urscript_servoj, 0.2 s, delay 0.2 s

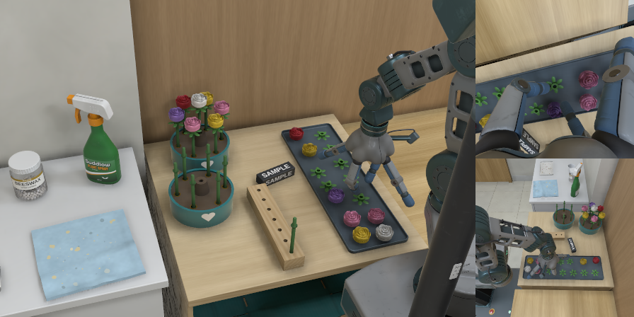R joints 26 -45 1 142 0 37 -102, 438 7 61, 0 0 -100, -51 86 0, 35, tips 0 -26 158, 124 0 138, 0 28 158, -124 0 138. Torso joints 534. Base. Camera -561 643 1059, 74 -24 -63, -29 -96 2
servoj([0.4491, -0.7830, 0.0094, 2.4780, 0.0005, 0.6522, -1.7740])
rq_move(199)
set_thumb([0.000, -0.026, 0.158])
set_index([0.124, 0.000, 0.138])
set_middle([0.000, 0.028, 0.158])
set_ring([-0.124, 0.000, 0.138])
set_torso([0.534])
set_base([0.000, 0.000, 0.0000])

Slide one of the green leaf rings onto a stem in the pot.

servoj([0.4590, -0.7912, 0.0175, 2.4825, 0.0038, 0.6399, -1.7776])
rq_move(230)
set_thumb([0.000, -0.017, 0.155])
set_index([0.119, 0.000, 0.142])
set_middle([0.000, 0.015, 0.153])
set_ring([-0.119, 0.000, 0.143])
